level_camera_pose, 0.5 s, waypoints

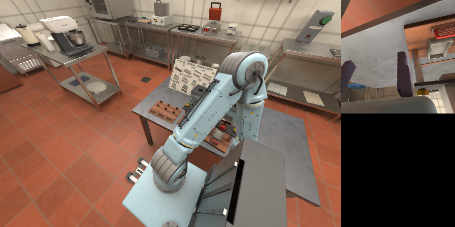R 355 650 257, 18 96 22, -78 0 63, 72. Base. Camera 778, 0 76 65, 100 0 0
R589663314518596522422500563072 B500500500

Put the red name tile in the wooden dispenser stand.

done
